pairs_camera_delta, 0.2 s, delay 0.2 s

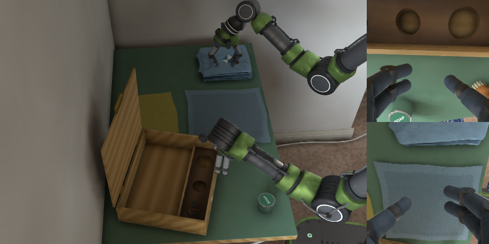R 154 -224 1770, 1 67 75, 99 -13 10, 41, tips 0 -30 146, 12 29 147, -12 29 147. L 132 134 1525, 0 67 74, 26 -72 65, 41, tips 0 30 145, 12 -28 146, -12 -29 146. Base. Camera 1349, -1 -66 -75

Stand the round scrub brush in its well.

R: position x=+0 y=+0 z=+0 grip=+1 thumb thumb_x=+0 thumb_y=+0 thumb_z=+0 index index_x=+0 index_y=+0 index_z=+0 middle middle_x=+0 middle_y=+0 middle_z=+0 | L: position x=+73 y=-65 z=+54 rotation rx=+0.6 ry=+1.9 rz=+1.6 grip=+1 thumb thumb_x=+0 thumb_y=+0 thumb_z=+0 index index_x=+0 index_y=+0 index_z=+0 middle middle_x=+0 middle_y=+0 middle_z=+0
